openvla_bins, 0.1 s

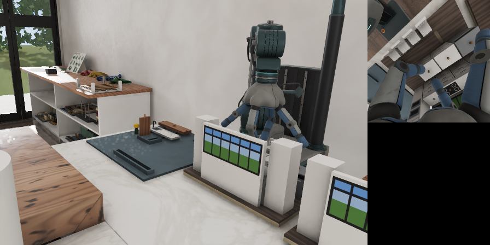R 219 43 847, -3 96 27, -67 18 -72, 29, tips 0 -25 157, 123 0 138, 0 23 157, -124 0 138. Base. Camera 404, 3 -96 -28

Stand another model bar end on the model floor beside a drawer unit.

117 122 143 129 114 125 30 128 131 127 125 128 130 128 123 126 129 128 130 128 128 128
